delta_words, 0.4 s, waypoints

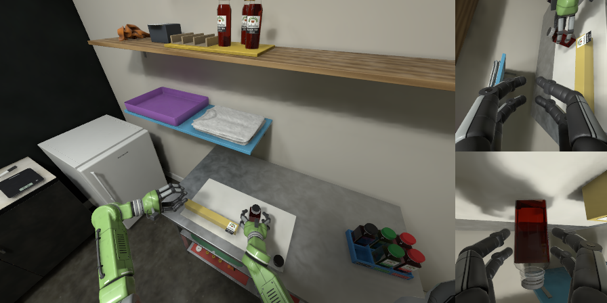R 128 741 402, 14 50 85, -99 0 16, 67, tips 19 -42 146, 18 42 147, -18 42 146, -18 -41 146. L -186 584 413, 85 21 49, -4 94 -34, 15, tips 19 15 147, 18 -15 146, -18 -15 146, -18 15 146. Base. Camera 826, 0 65 76, 100 0 0

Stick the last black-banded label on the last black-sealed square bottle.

R left 10 up 44 near 58 tipaway 0 open 1t500500500i500500500m500500500r500500500 L right 0 open 1t500501499i500500500m500500500r500500500 B500500500
